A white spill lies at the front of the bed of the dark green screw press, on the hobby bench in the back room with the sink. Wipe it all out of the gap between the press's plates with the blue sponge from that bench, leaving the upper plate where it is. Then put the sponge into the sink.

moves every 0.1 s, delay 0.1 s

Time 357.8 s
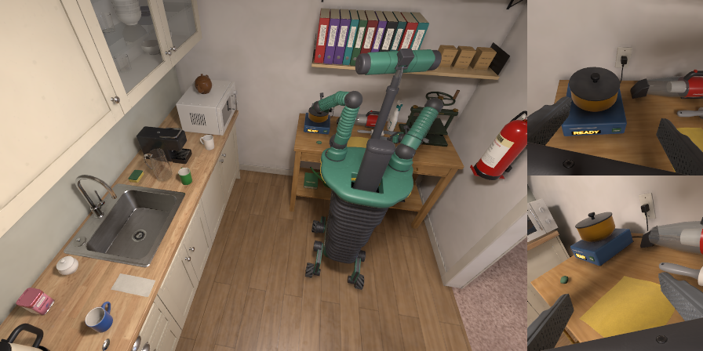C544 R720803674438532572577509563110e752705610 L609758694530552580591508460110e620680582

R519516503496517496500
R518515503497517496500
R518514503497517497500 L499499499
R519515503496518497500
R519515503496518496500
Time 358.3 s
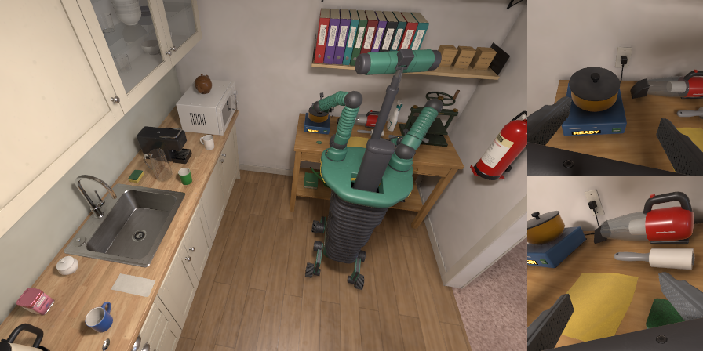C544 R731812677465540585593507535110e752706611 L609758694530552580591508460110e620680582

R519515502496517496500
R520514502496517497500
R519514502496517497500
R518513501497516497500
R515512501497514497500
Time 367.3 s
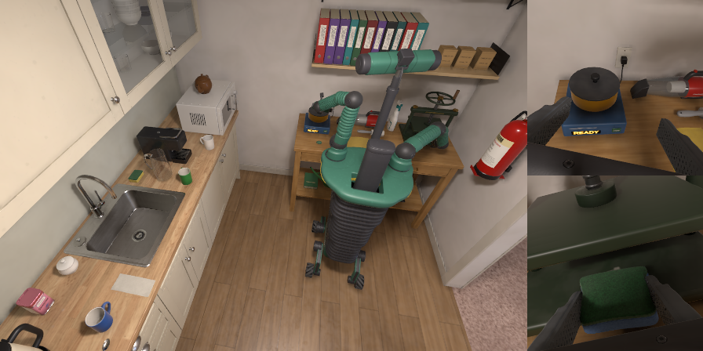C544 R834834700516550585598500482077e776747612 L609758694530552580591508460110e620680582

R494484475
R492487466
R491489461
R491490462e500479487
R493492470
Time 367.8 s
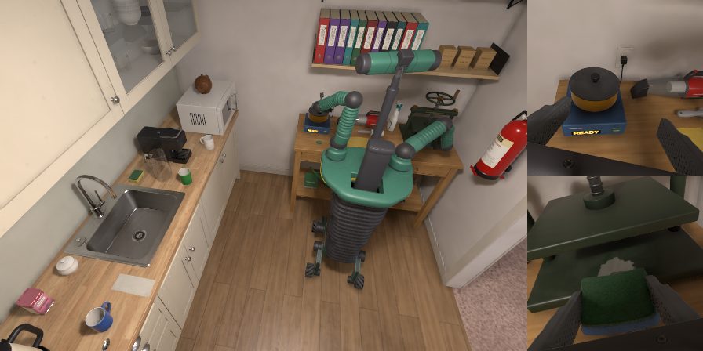C544 R831828684516550585598500482077e777734605 L609758693530552580591508460110e620680582

R495494480
R497496489
hold
hold
hold
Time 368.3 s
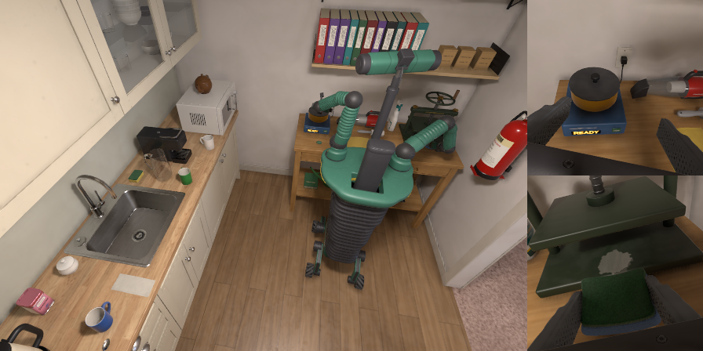C544 R830826677515550585598500482077e776729602 L609758694530552580591508460110e620680582

R492495500498499500500
R484491501496498500500
R473484502492497500500
R464480503490495500500
R457476503488494501500
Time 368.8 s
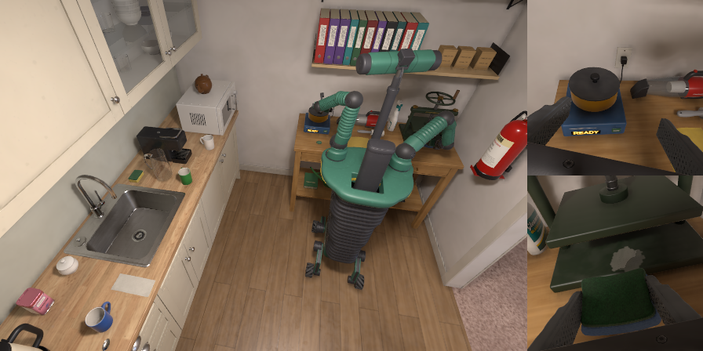C544 R822822677512557581599499486077e772722603 L609758694530552580591508460110e620680582

R453474503486494501500
R452473503485494501500
R452473503485494501500
R452473503486493501500
R452473502486493500500
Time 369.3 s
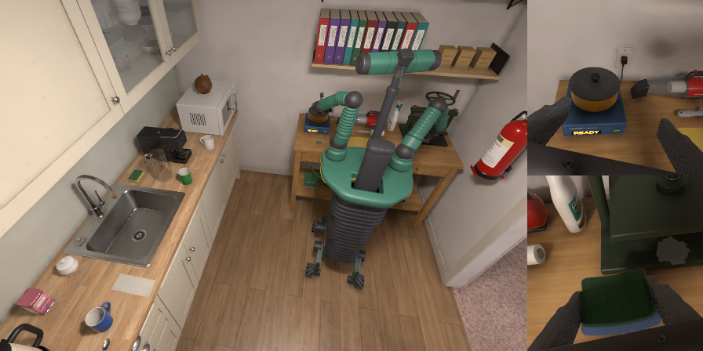C544 R798809679504575566600498497077e753702604 L609758694530552580591508460110e620680582

R452473502485494500500
R452474503485494501500
R456475503486494501500
R462478501488495501500
R472483500491496500500
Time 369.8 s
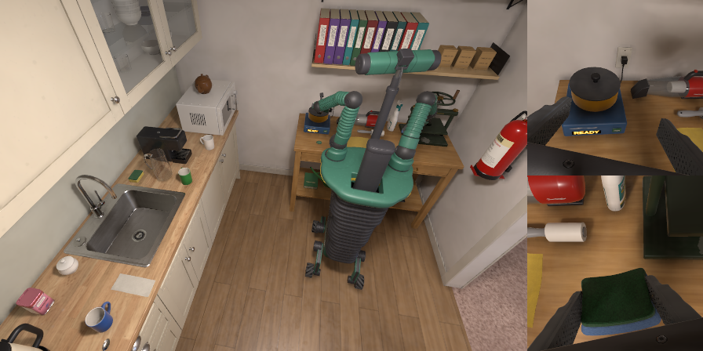C544 R774795681497589546600499508077e732691604 L609758694530552580591508460110e620680582

R482488500494497500500
R491494499496499501500
hold
hold
hold
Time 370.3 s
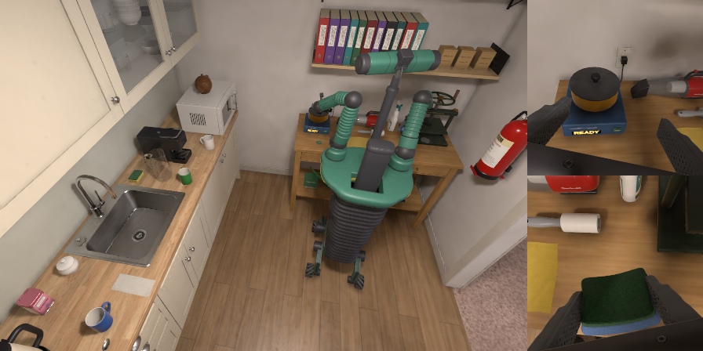C544 R767792681495592539599501511077e725689604 L609758694530552580591508460110e620680582

hold
R499499499
hold
R499499499
hold
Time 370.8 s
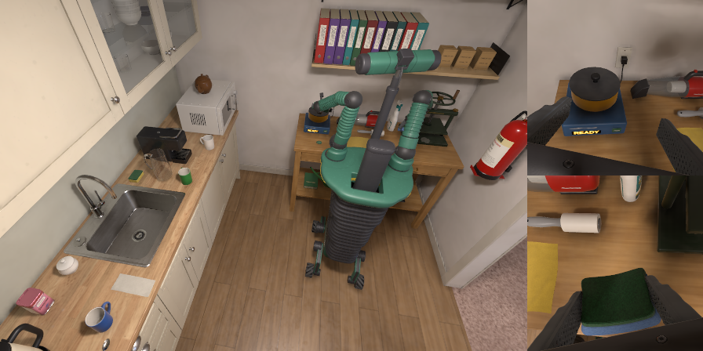C544 R767792681495592538599501511077e725690604 L609758694530552580591508460110e620680582

R499499499
hold
hold
B500501501
B500504503
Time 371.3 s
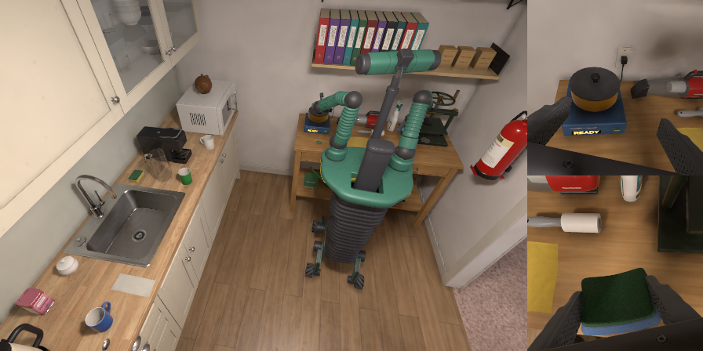C544 R767792681495592539599501511077e725689604 L609758694530552580591508460110e620680582

B499509507
B498513511
B498517515
B498522518
B498526522
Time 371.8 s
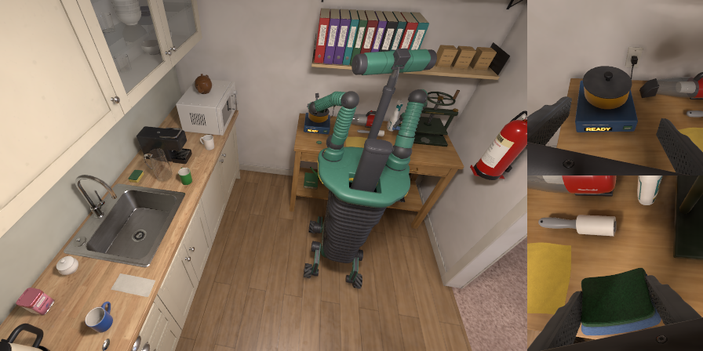C544 R756792686493592538599501515077e718689607 L598758692527552581593508464110e614680581

B497529525
B496533529
B495538532
R498498498 B495542535
B495545539
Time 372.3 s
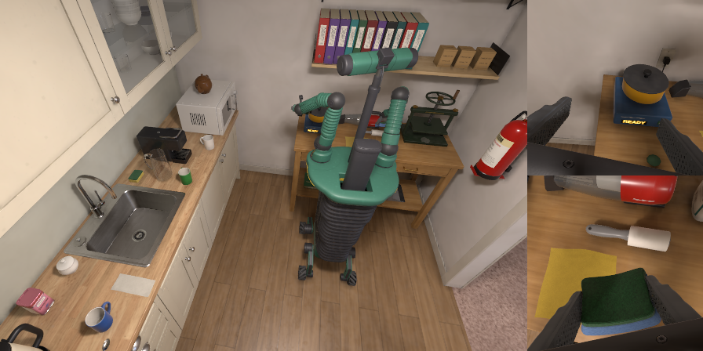C544 R724792697489592537597501526077e696689614 L566758686518552584596508474110e595680578

B494548542
B493551544
B493554546
B493557549
B492560552
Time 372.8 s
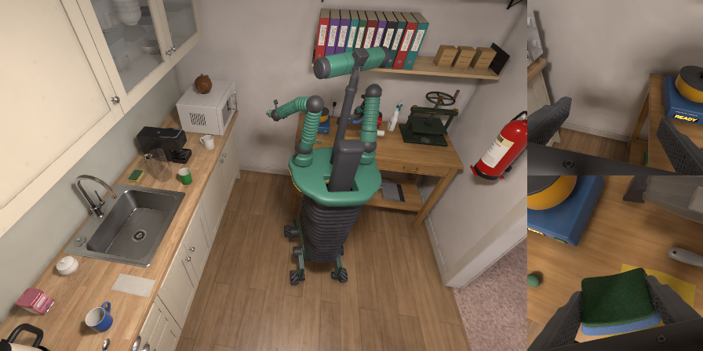C544 R672792708483592535591501542077e661689621 L518758671504552586599508491110e566680570

B491563554
B491565555
B491567557
R499498497501500500500 B490568559
R500498498 B490570560
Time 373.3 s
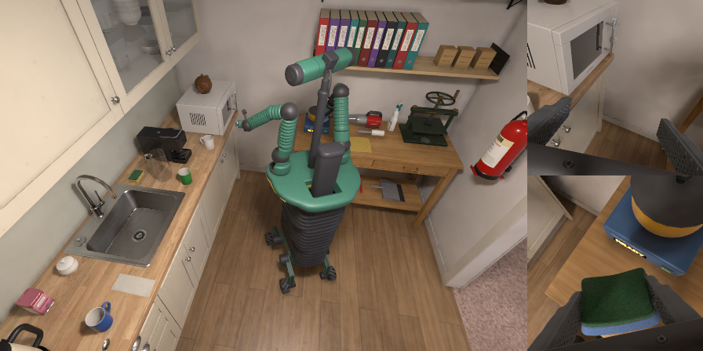C544 R605792709476592530580501560077e613689622 L462758640485552584599508512110e532680552

B490571561
B490572562
B489573563
B489573563
B489573563
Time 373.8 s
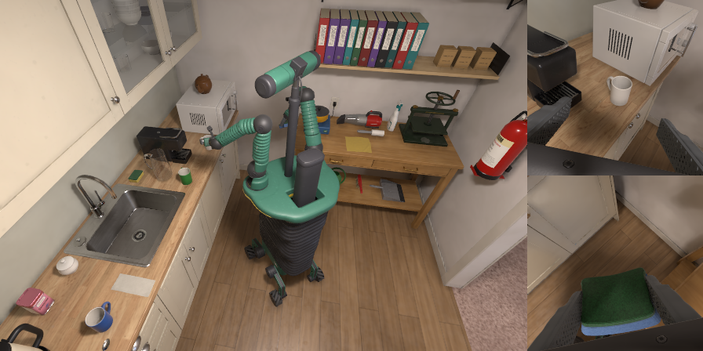C544 R532792693469592524563501577077e561689611 L410758592466552579593508535110e499680523

B490573563
B490573563
B489573562
B489572561
B490570561
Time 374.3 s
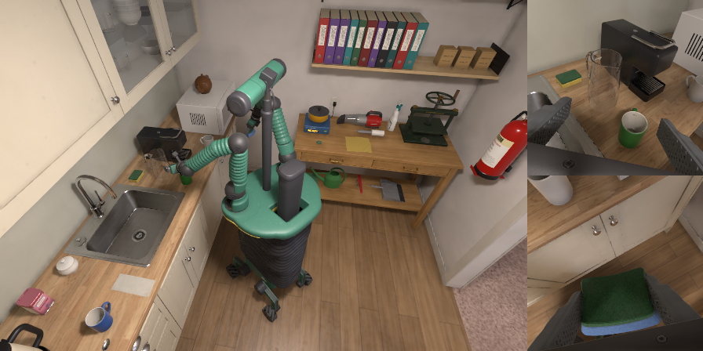C544 R464792660465592516543501590077e512689586 L370758532448552568582508556110e473680486

R502498498 B490569560
B491568558
B491566556
B491563555
B491561553
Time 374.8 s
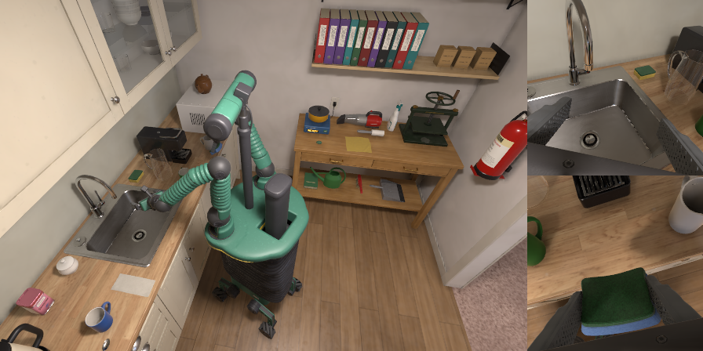C544 R410792614462592508522500598077e473689554 L346758469434552555567508573110e457680448

B492559550
B493557548
B493553546
B493550543
B494547540
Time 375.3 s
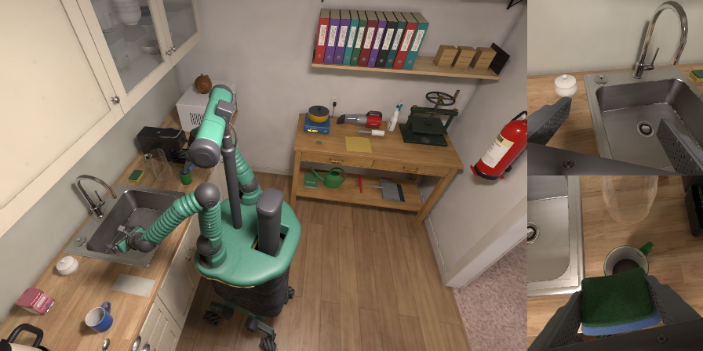C544 R373792568461592501503500600077e446689520 L338758413425552542552508585110e451680413

B495543537
B495539534
B496536531
B497532527
B497528524
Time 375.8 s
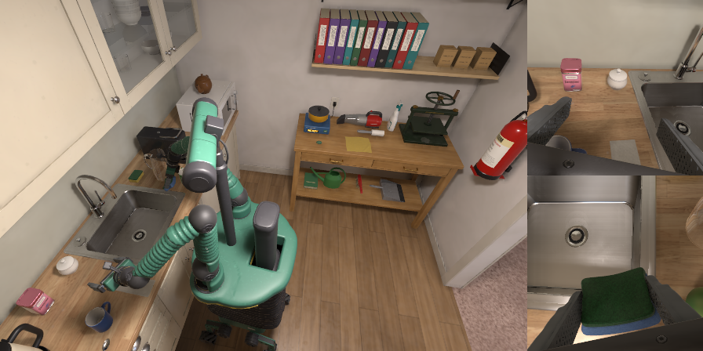C544 R353792532461592496490500599077e431689493 L339758374420551531541508591110e451680387

B497524521
B498520517
B499515513
B499511509
B499506505
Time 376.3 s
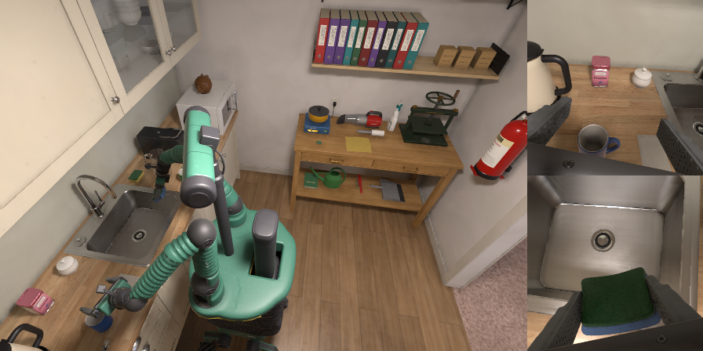C544 R345791512461592493483500599077e424689477 L341758354418551526534508594110e452680373

hold
hold
hold
hold
hold
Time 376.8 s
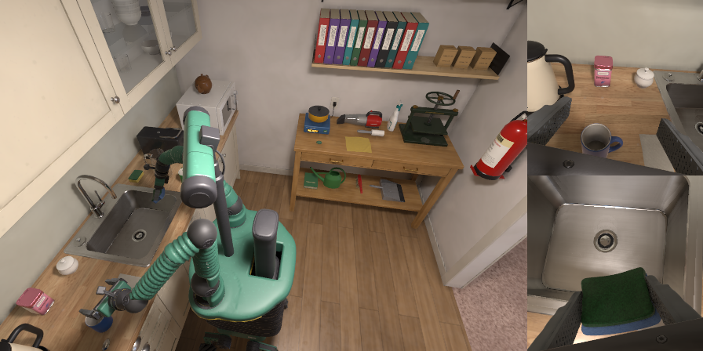C544 R344792512461592493482501598077e424689475 L342758353418552525534508594110e453680372

R500500499
R497505499
R493512499
R486522498500500501500
R480531497
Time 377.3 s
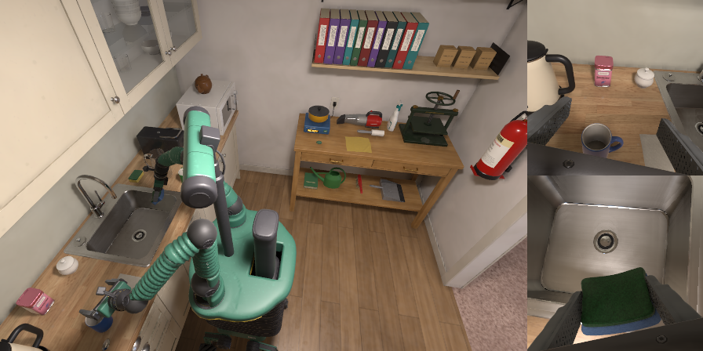C544 R342796511461592493482501598077e422691476 L342758353418552525534508594110e452680372

R476538496500500502500
R474542496500501502500
R474543497500501502500
R475544498
R477545499500500503500
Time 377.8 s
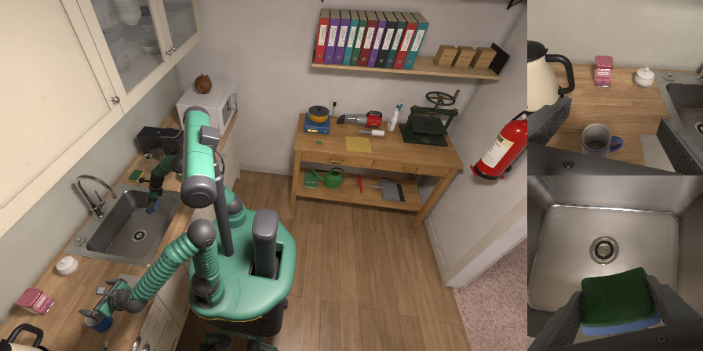C544 R328818510460591492483501599077e407703480 L342758353418552525534508594110e453680372

R479546500500500504500
R480547502500500504500
R481547503
R482547503500501503500
R482547502500501504500 L501499500
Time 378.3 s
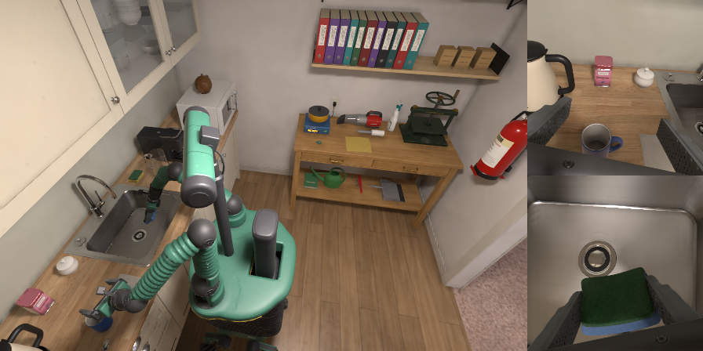C544 R317843510457590492482501598077e395723488 L342758353418552525534508594110e453680372

R484543503500500504500
R487537503500500503500
R490527502
R493520501501500502500
R494515501
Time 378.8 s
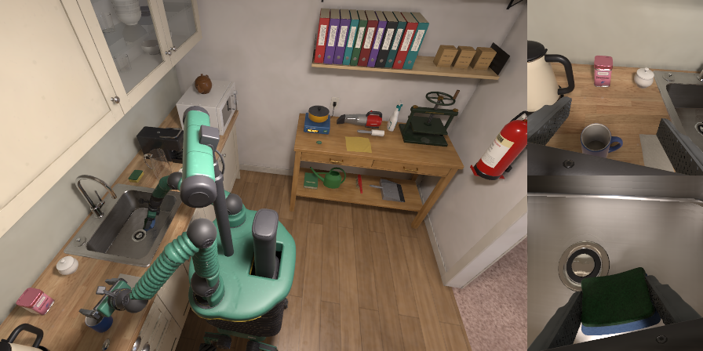C544 R309863511454588491483501598077e389745493 L342758353418552525534508594110e453680372

R496513501
R497512500
R497511500
hold
R500502500
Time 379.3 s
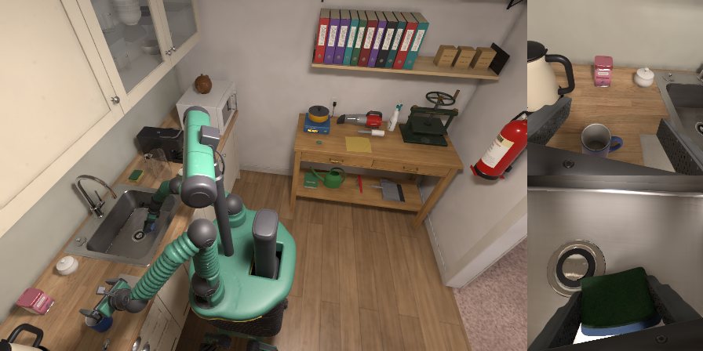C544 R307870512453588492482500598077e388754493 L342758353418552525534508594110e453680372

hold
hold
R500501499500500500533
hold
hold
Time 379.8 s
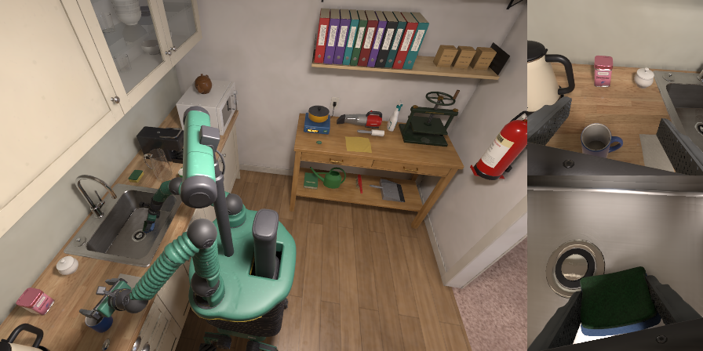C544 R307871512452588492482500598086e388755493 L342758353418552525534508594110e453680372

R501499500
R501498500
hold
R501497499
R503491499
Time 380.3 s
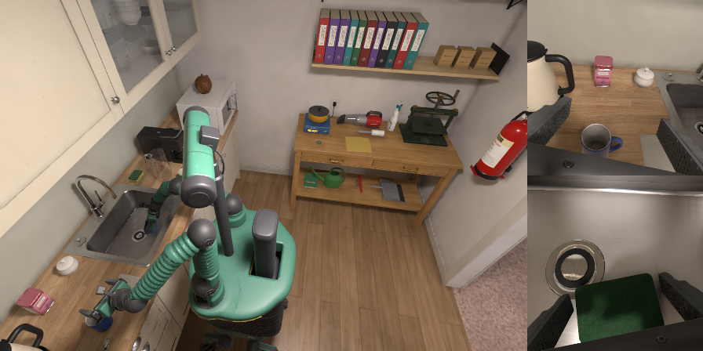C544 R307871512453588492483500598110e388755493 L342758353418552525534508594110e453680372

R505482499
R509470499
R512461498
R516456497
R519453496
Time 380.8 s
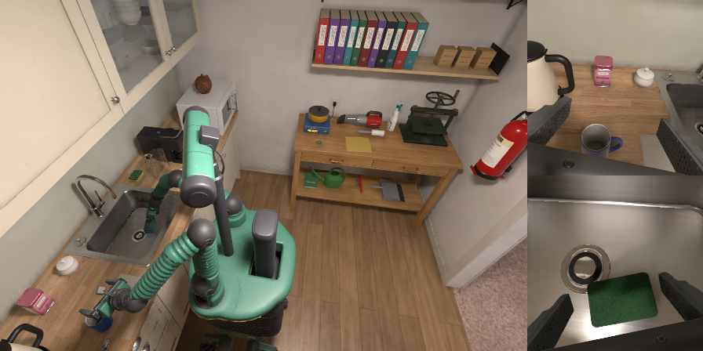C544 R311857511452587492483499598110e390742494 L342758353418552525534508594110e453680372

R522451496
R524449496
R525449495
R525450495
R523453496
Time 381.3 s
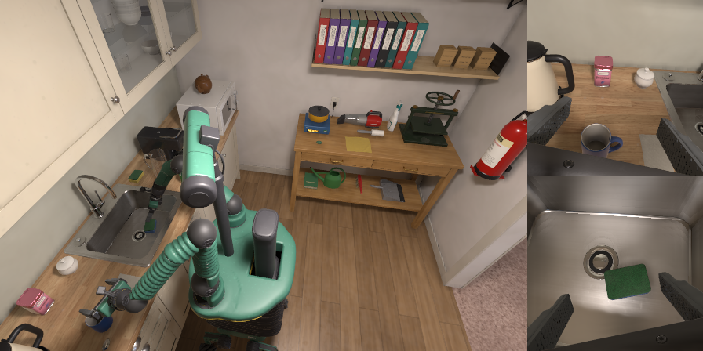C544 R322831509452587492483499598110e401716492 L342758353418552525534508594110e453680372

R521458496
R516468497
R511479498
R506490499
R502496500
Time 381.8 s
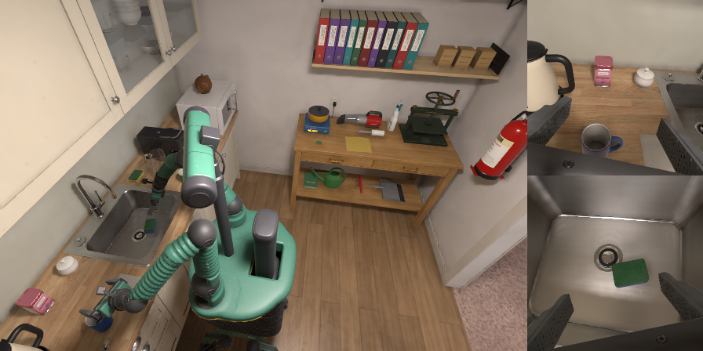C544 R330814507452587492483499598110e411701485 L342758353418552525534508594110e453680372

hold
hold
hold
hold
R501499500
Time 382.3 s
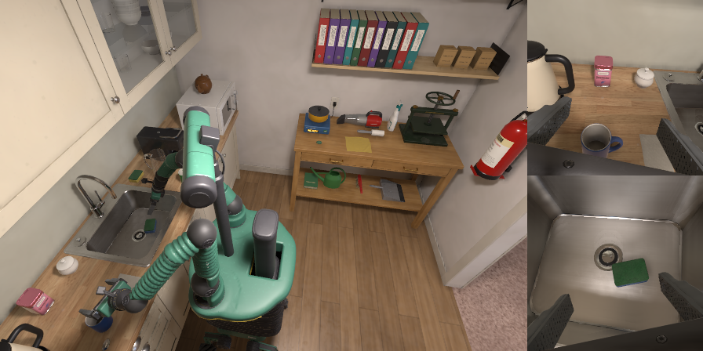C544 R330814507453588492483500598110e412700485 L342758353418552525534508594110e453680372

R501499501
hold
hold
hold
hold
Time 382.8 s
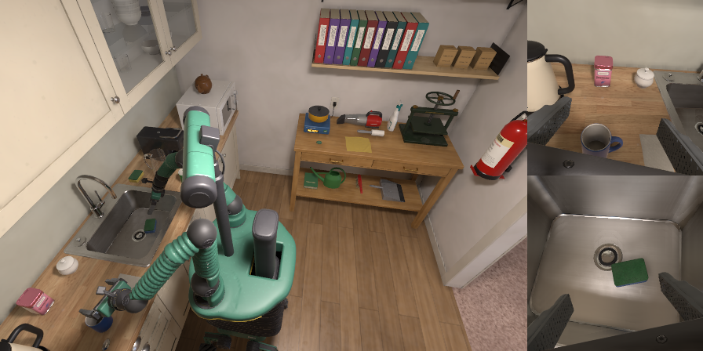C544 R330814508453588492483500598110e412700485 L342758353418552525534508594110e453680372

hold
hold
hold
hold
hold
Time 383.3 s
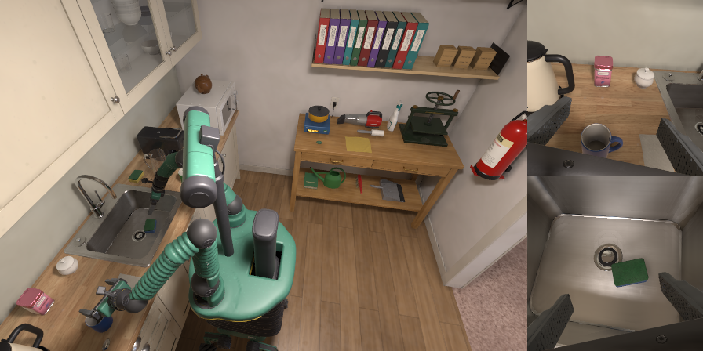C544 R330814508453588492483500598110e412700485 L342758353418552525534508594110e453680372

hold
hold
hold
hold
hold
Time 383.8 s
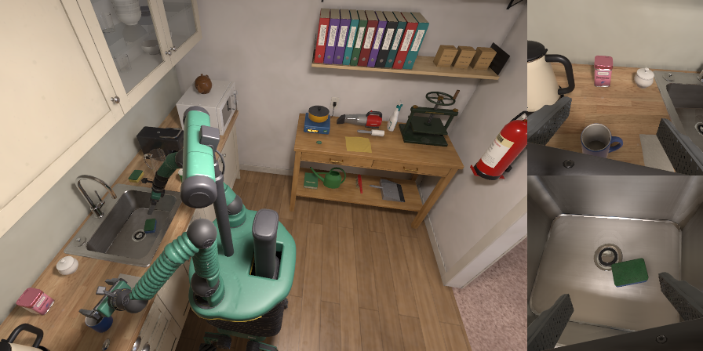C544 R330814508453588492483500598110e412700485 L342758353418552525534508594110e453680372

hold
hold
hold
hold
hold
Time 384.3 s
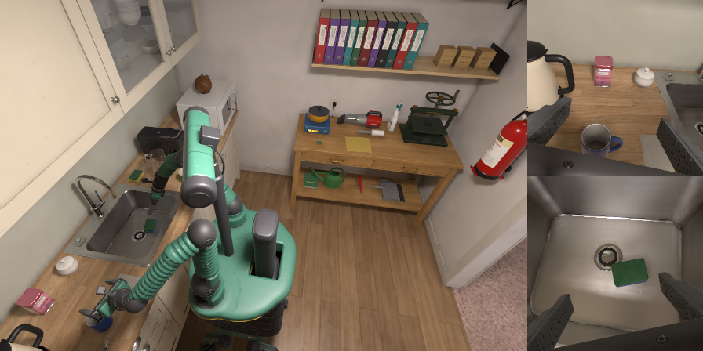C544 R330814508453588492483500598110e412700485 L342758353418552525534508594110e453680372

done
